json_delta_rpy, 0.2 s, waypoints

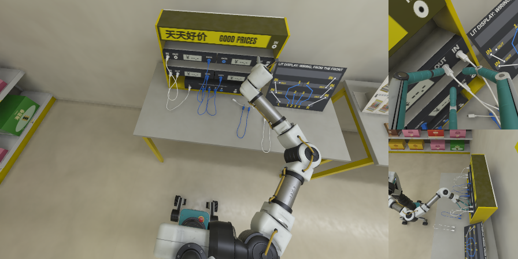R 920 -266 302, 80 -21 -56, -60 -29 -75, 44, tips 0 -28 199, 25 14 199, -25 14 199. Base. Camera 149 2 960, 45 7 -89, 14 -99 0

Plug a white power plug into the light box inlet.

{"arm": {"position": {"x": -47.0, "y": 13.1, "z": 9.5}, "rotation": {"roll": 2.1, "pitch": 0.6, "yaw": 1.0}, "grip": 0.24, "thumb": {"thumb_x": 0.0, "thumb_y": 1.0, "thumb_z": 0.0}, "index": {"index_x": -0.8, "index_y": -0.2, "index_z": 0.1}, "middle": {"middle_x": 0.8, "middle_y": -0.1, "middle_z": 0.1}}, "base": {"forward": -0.2, "left": 0.0, "turn_left": 0.0}}
